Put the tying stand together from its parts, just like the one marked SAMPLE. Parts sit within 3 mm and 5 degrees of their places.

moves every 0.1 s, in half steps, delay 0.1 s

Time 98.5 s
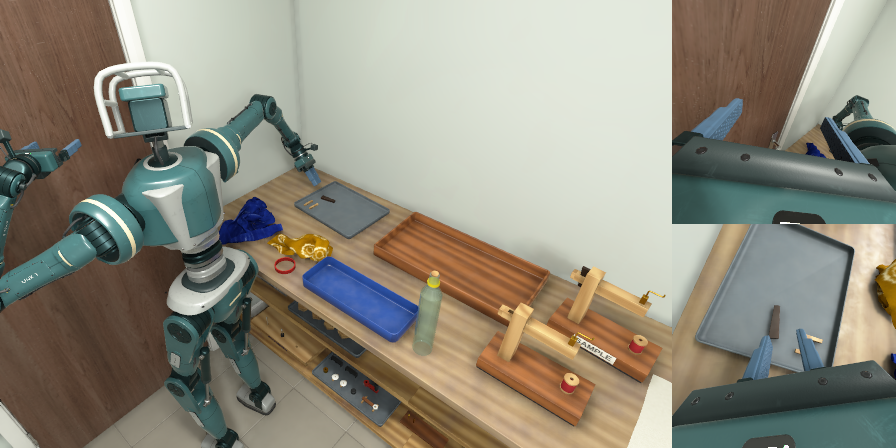C538 R479767666553576462466477409035e431671641 L307644526502507600600494499110e284705439

R508532500512524474500
R508530500511524476500
R508528500511522478500
R506522499510516482500
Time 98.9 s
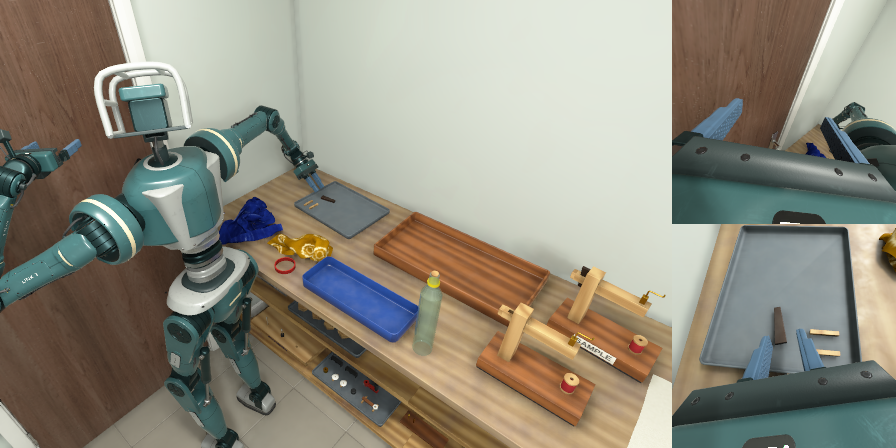C538 R481774666559569458447493416035e433683640 L307644526502507600600494499110e284705439

R504516501507512487500
R502508500504508493500
hold
R500502500
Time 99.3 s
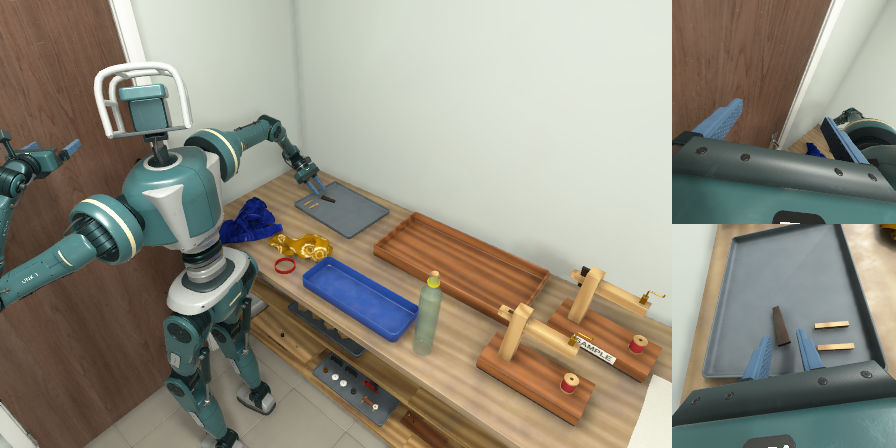C538 R482777666561566456440502420035e433688640 L307644526502507600600494499110e284705439

hold
hold
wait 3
R502500500
hold
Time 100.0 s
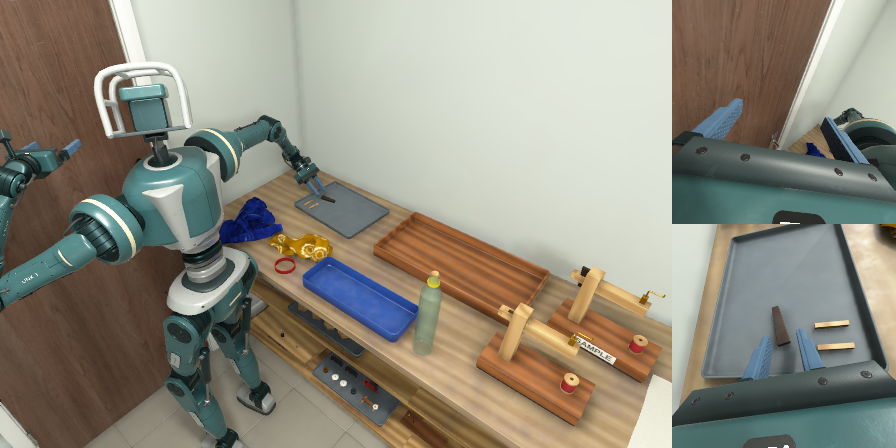C538 R482777666561566456440502420035e433688640 L307644526502507600600494499110e284705439

hold
hold
R505506497
R511514496502498500500
R511520496
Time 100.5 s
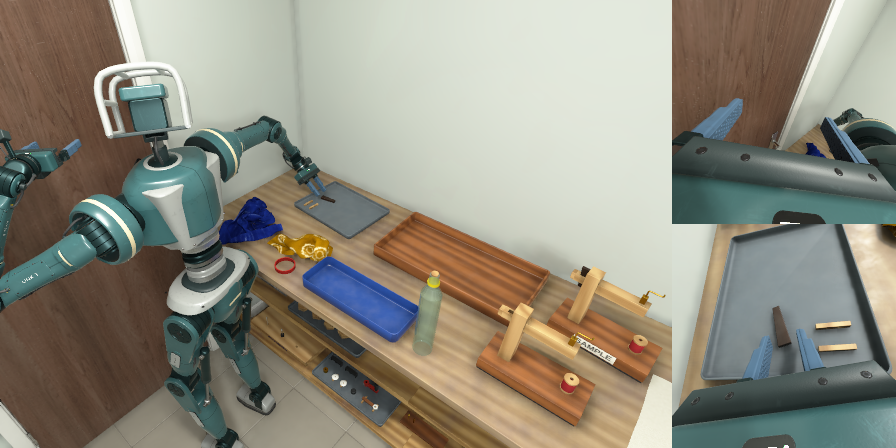C538 R484779666561566457440502420035e434689639 L307644526502507600600494499110e284705439

R509522498502498502500
R504518499
R502510498
R500506498
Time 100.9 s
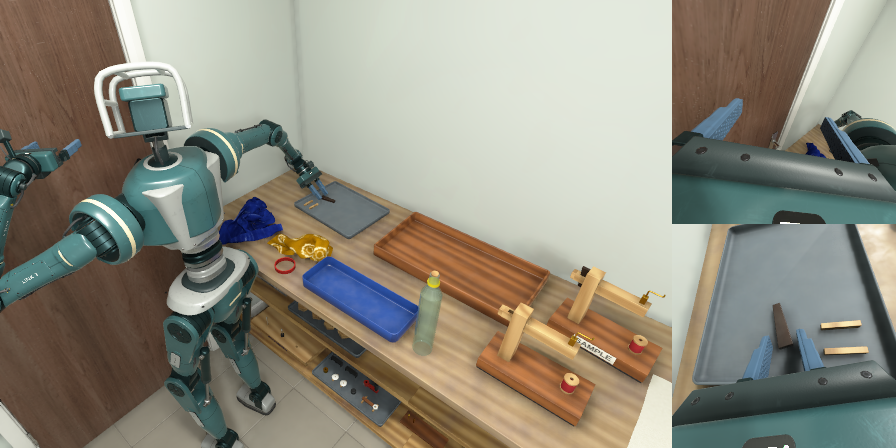C538 R485782666561567458441502419035e434692639 L307644526502507600600494499110e284705439

R500502500
hold
hold
R500502500500500500465
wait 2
